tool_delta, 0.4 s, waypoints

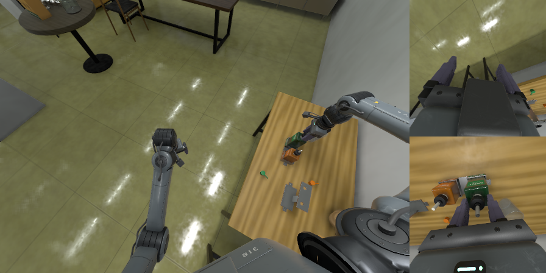R 572 698 333, 0 100 0, 43 -1 91, 42. L -144 664 206, 0 100 0, 92 0 38, 94. Camera 1571, 0 91 42, 100 0 0

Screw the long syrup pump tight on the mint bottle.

R500500500500500497479 L500500500500500500500
